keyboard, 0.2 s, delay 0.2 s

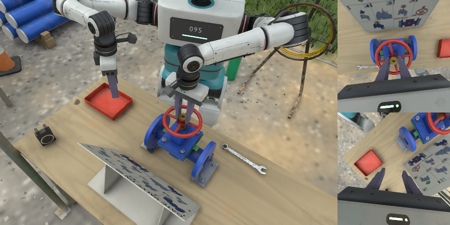R -183 651 638, 0 100 0, 18 0 -98, 62. L 69 682 531, 0 100 0, -85 0 53, 28. Base. Camera 962, 2 78 63, 100 -3 0

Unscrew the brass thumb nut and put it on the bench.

L> a1 q26 x28
